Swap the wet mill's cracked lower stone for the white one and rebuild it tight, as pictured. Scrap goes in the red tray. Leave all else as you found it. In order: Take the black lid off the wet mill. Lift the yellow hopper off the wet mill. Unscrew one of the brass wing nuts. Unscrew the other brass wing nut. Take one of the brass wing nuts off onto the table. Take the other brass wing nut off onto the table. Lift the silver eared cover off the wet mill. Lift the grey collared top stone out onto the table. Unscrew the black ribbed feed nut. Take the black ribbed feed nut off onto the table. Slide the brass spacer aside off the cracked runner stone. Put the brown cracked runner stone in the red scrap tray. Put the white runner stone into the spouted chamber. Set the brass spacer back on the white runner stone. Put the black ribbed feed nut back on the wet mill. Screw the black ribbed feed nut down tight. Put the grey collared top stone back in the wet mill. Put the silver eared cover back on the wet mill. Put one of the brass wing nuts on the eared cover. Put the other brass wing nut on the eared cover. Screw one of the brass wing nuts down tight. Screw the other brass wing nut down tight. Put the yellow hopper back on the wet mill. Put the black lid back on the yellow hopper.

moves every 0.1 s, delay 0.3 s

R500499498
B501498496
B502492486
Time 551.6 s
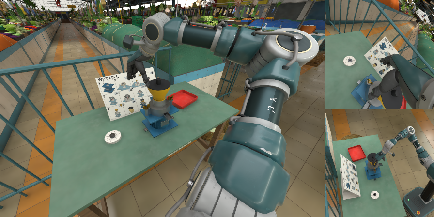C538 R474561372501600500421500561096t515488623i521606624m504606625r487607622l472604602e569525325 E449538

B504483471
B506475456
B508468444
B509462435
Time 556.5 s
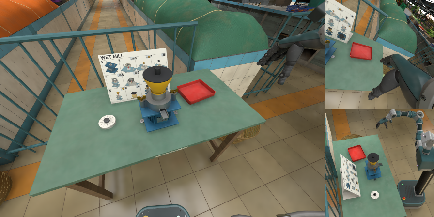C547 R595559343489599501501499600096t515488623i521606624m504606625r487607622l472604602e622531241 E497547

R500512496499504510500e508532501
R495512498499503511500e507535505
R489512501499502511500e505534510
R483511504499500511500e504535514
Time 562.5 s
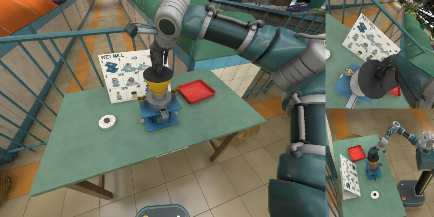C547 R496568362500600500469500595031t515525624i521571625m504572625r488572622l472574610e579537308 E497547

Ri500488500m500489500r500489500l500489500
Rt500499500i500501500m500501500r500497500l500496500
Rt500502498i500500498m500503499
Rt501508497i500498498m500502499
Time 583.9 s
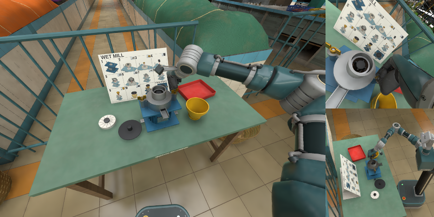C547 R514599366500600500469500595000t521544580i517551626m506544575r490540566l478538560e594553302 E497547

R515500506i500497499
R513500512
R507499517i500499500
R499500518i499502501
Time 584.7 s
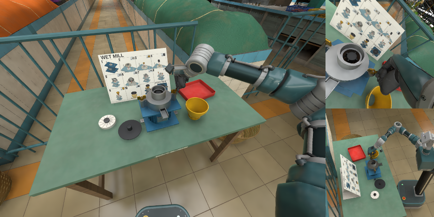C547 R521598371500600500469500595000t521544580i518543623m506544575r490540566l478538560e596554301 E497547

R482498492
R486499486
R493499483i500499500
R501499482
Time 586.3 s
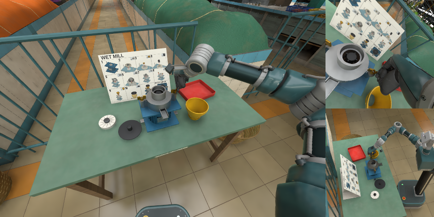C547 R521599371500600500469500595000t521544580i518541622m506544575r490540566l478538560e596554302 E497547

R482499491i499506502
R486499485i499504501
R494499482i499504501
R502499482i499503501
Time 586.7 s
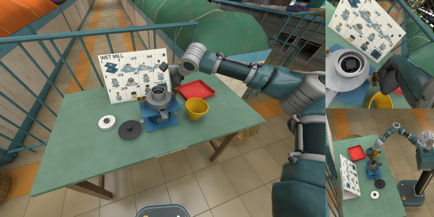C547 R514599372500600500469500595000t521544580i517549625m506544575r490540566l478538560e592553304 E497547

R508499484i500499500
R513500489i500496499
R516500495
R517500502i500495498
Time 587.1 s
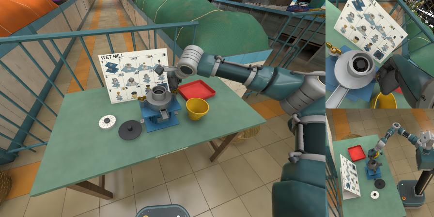C547 R514599366500600500469500595000t521544580i516557627m506544575r490540566l478538560e595553302 E497547

R515500509i501495498
R513501515i501493498
R506501517i500497499e496497503
R497501517i500499500e490497508
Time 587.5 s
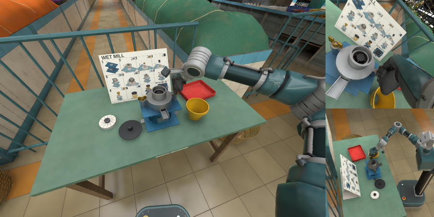C547 R519598365500600500469500595000t521544580i517550625m506544575r490540566l478538560e599554299 E497547

R490499515
R485499509i499503501
R484499503i500502501
R485499498
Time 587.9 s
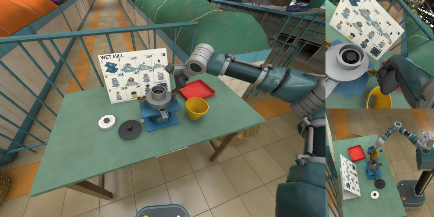C547 R520598372500600500469500595000t521544580i518544623m506544575r490540566l478538560e595553302 E497547

R489499495i500503501
R492499494
R496498497
R499496502
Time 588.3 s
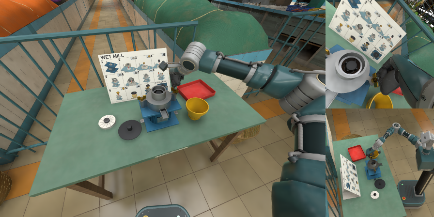C547 R514598373500600500469500595000t521544580i518546624m506544575r490540566l478538560e592553304 E497547

R500492504i499502501
R500488502
R499488500
R499493499
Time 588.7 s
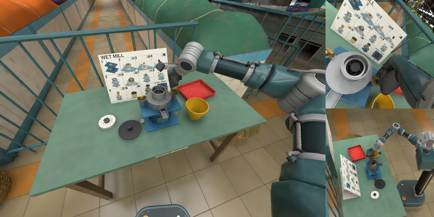C547 R514597373500600500469500595000t521544580i518546624m506544575r490540566l478538560e591552305 E497547

hold
hold
hold
R482491492
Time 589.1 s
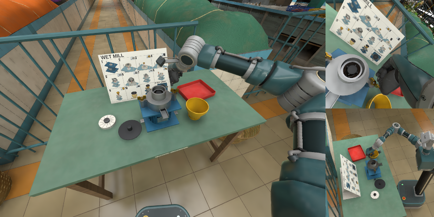C547 R514594373500600500469500595000t521544580i517548625m506544575r490540566l478538560e591551305 E497547

R465483486e480487511
R454483483
R455490484
R456497484
R457503484
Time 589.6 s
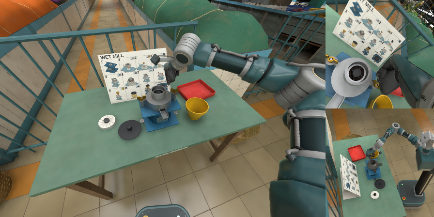C547 R505590370500600500469500595000t521544580i517548625m506544575r490540566l478538560e584547308 E497547

R456511483e469500513
R458517484e469503512
R468519490e476506509
R480519496
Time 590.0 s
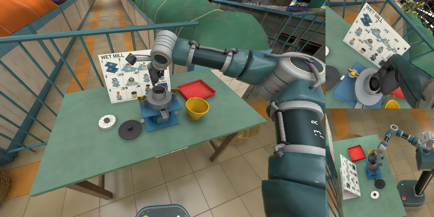C547 R485590363500600500469500595000t521544580i517548625m506544575r490540566l478538560e572546314 E497547

R487515497
R488510494
R489503489
R491501484
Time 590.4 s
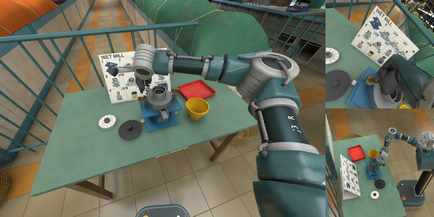C547 R476597360500600500469500595000t521544580i517548625m506544575r490540566l478538560e564549316 E497547

R497499482
R503499483
R509500486
R513500490
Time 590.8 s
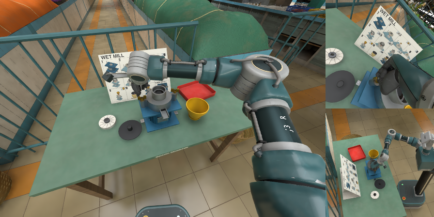C547 R473599356500600500469500595000t521544580i517549625m506544575r490540566l478538560e562550317 E497547

R516500496
R517500503e515498495
R514500510i501496499
R510499515i500497499
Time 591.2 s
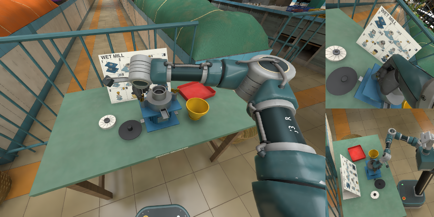C547 R477599351500600500469500595000t521544580i517551626m506544575r490540566l478538560e568550316 E497547

R502499517
R496500517i499503501
R489500514i499503501
R484500510
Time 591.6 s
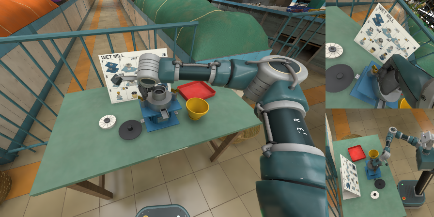C547 R481599356500600500469500595000t521544580i518542622m506544575r490540566l478538560e570550315 E497547

R480499502i499503501
R480499495
R484499488i499504501
R490499483i499504501
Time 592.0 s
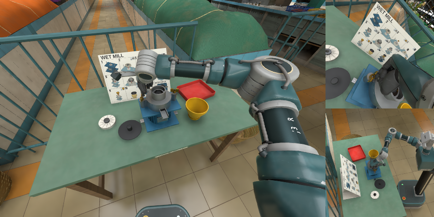C547 R477599360500600500469500595000t521544580i518544623m506544575r490540566l478538560e564550316 E497547

R497499481i499504501
R503499482e506497498
R510500486e512495496
R514500491e514499496
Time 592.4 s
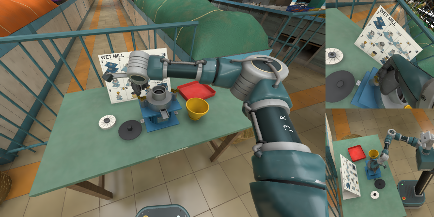C547 R473599355500600500469500595000t521544580i517549625m506544575r490540566l478538560e563550317 E497547

R516499498e515503496
R516500504e514503496
R513500511i500503501e509501497
R508499515i499504501
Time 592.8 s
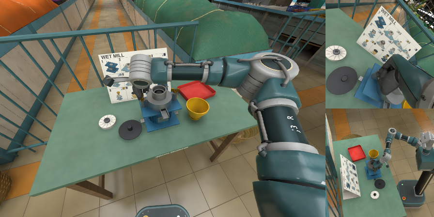C547 R478599351500600500469500595000t521544580i517549625m506544575r490540566l478538560e568549315 E497547

R501499518
R495499517
R488500514i499505502
R482500508
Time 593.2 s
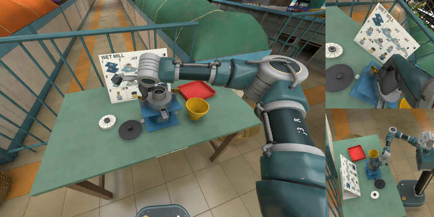C547 R481599356500600500469500595000t521544580i518545624m506544575r490540566l478538560e570549315 E497547

R480499500i499506502
R481499493
R486499487
R492499484i500501500
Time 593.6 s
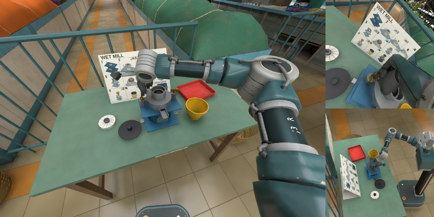C547 R477599360500600500469500595000t521544580i517548625m506544575r490540566l478538560e564550316 E497547

R499499482
R505499483i500498500e507498498
R510500487i500498499e513496496
R514500492i500497499
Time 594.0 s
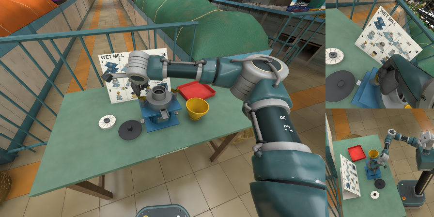C547 R473599356500600500469500595000t521544580i516553626m506544575r490540566l478538560e563549317 E497547

R516499499i501493498
R517499505
R514500512
R509499516i500498499
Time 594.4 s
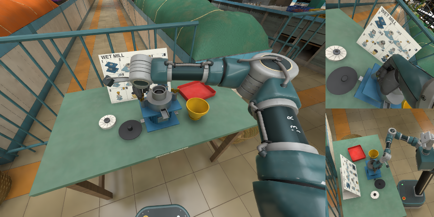C547 R477598351500600500469500595000t521544580i516553626m506544575r490540566l478538560e568548315 E497547

R501499518
R494500517
R487500513
R483500508i499508503
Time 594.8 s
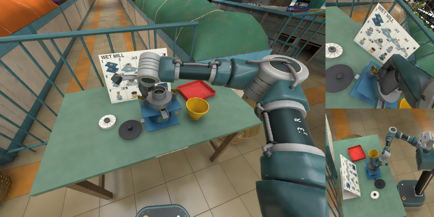C547 R481598356500600500469500595000t521544580i518542622m506544575r490540566l478538560e570549315 E497547

R481500500i499508503
R481500493
R486499486i499504502
R492499483i499503501e498496500
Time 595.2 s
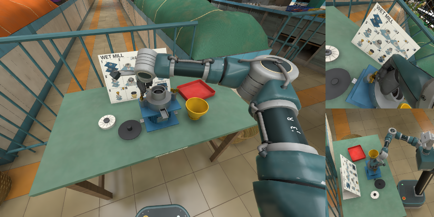C547 R476598360500600500469500595000t521544580i518546624m506544575r490540566l478538560e564550316 E497547

R499499482
R505500483i499500500
R511500488i500498500
R515499494i500497499
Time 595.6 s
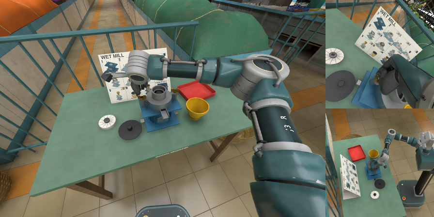C547 R473598354500600500469500595000t521544580i516554626m506544575r490540566l478538560e563548317 E497547

R514499499i500498500
R511500502i501496499
R507500503i500498500
R504499502i500497499
